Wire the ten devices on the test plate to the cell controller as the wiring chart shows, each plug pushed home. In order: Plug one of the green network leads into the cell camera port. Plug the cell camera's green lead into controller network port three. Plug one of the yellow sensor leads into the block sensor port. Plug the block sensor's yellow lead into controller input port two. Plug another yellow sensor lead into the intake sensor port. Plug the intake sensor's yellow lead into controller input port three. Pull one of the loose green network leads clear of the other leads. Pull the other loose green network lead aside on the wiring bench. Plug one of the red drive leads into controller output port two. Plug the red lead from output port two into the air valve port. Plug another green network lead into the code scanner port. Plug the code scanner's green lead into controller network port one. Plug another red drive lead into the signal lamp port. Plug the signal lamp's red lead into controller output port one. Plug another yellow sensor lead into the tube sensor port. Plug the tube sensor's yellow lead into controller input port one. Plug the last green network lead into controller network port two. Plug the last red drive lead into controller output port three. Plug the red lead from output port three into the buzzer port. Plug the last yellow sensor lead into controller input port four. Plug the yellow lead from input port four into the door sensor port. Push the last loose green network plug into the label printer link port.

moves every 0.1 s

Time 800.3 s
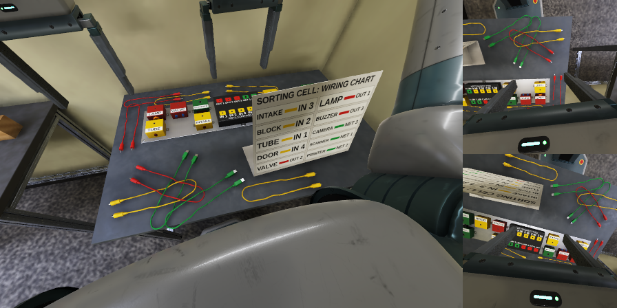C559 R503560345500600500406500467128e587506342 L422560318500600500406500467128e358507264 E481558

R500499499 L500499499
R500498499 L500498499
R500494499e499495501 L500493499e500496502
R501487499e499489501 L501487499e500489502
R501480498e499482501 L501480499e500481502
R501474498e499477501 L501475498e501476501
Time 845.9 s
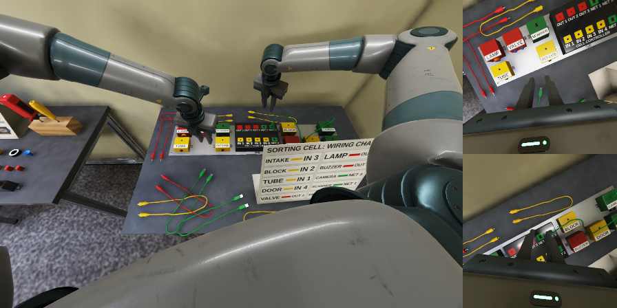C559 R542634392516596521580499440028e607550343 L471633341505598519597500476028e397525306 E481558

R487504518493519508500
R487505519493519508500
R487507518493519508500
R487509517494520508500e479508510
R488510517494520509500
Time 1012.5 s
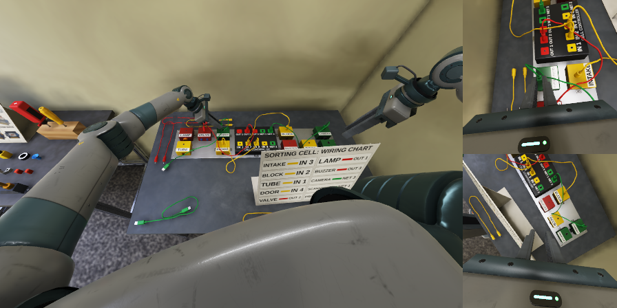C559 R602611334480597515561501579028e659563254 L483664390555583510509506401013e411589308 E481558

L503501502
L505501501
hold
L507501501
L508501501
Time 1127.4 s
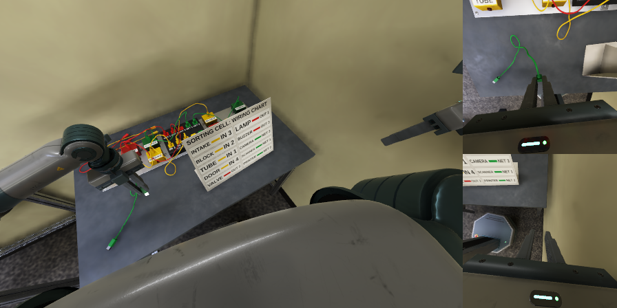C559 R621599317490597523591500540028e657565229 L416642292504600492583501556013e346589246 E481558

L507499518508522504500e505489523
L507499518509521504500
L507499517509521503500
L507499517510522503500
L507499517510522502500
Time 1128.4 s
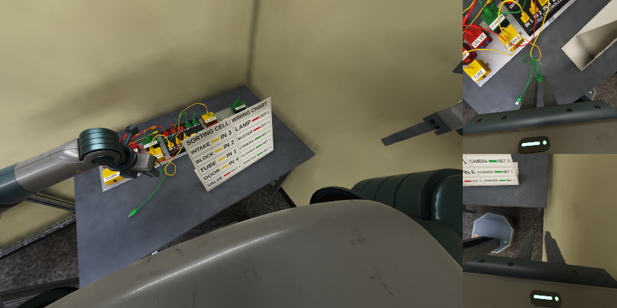C559 R621599317490597523591500540028e657565228 L423641307501598519600500495013e348587255 E481558

L507499517510522498500
L507499517510521498500
L507499518510521498500
L507499518510521497500
L507500517509522496500
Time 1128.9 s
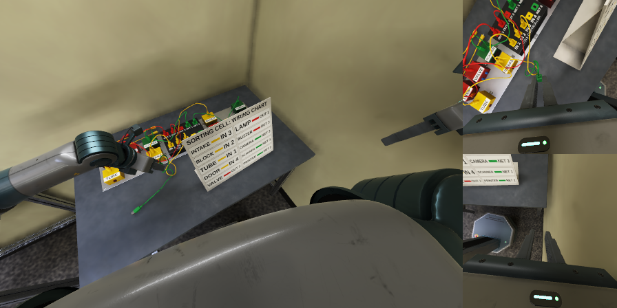C559 R621599317490597523591500540028e657565229 L426641315511594531593500464013e346586251 E481558

L507499517509522495500
L507499517509522495500
L507499517509521494500
L507499517509522494500
L507499518508522493500
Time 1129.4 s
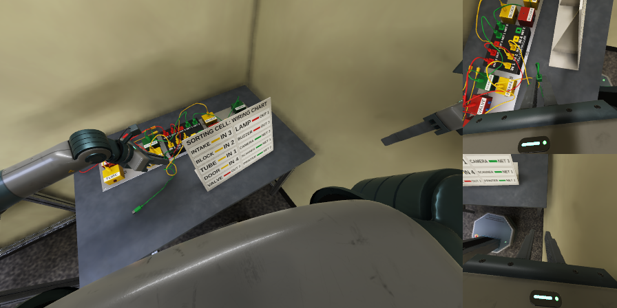C559 R621599317490597523591500540028e657565229 L429642323530589535576500435013e344585246 E481558

L507499518508522493500
L508499520507521493500
L510499524506520493500
L515498536505517494500
L520498549504512495500
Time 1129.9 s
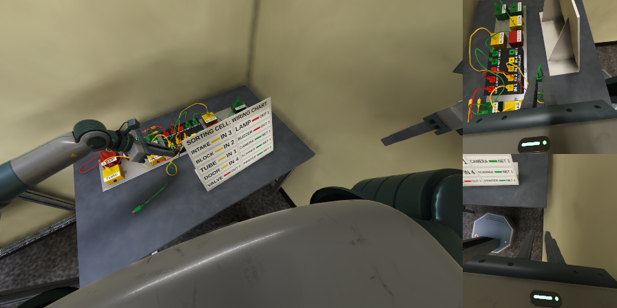C559 R621599317490597523591500540028e657565229 L434642335548582531554500416013e345586248 E481558

L524499558502507497500
L524499558
L518499541
L509499521
hold
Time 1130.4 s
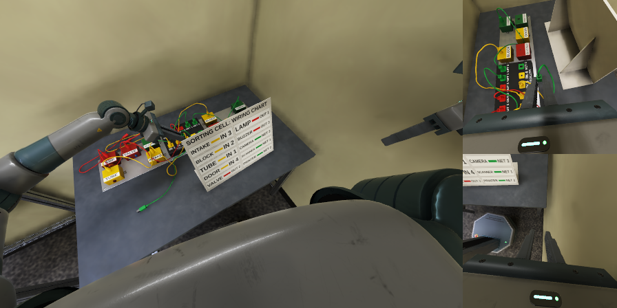C559 R621599317490597523591500540028e656565228 L442642353551581529551500414013e355588265 E481558

hold
hold
hold
hold
L500499499
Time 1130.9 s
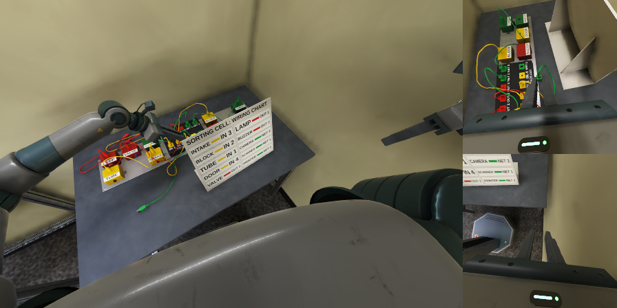C559 R621599317490597523591500540028e657565228 L442642353551581530551500414013e355589266 E481558

L500498498
L500498497
hold
hold
hold
L508501520
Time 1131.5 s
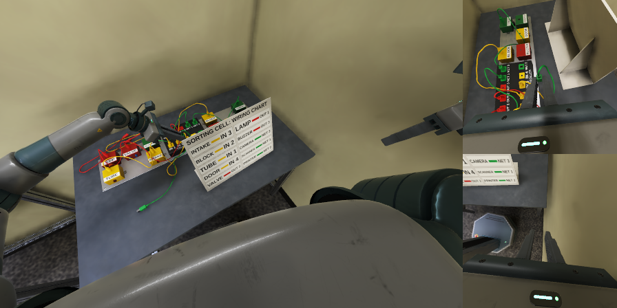C559 R621599317490597523591500540028e657565228 L442641353551581530551500414013e355588266 E481558

L517502542
L524506558
L526512562
L524523557
L520531549
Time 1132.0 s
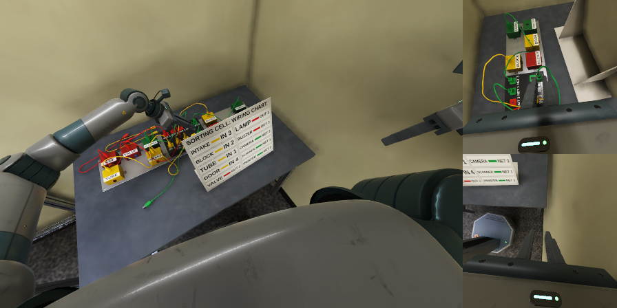C559 R621599317490597523591500540028e656565228 L451646374551581529550499414013e370591283 E481558

L513535533
L507533518
L502523507
hold
hold
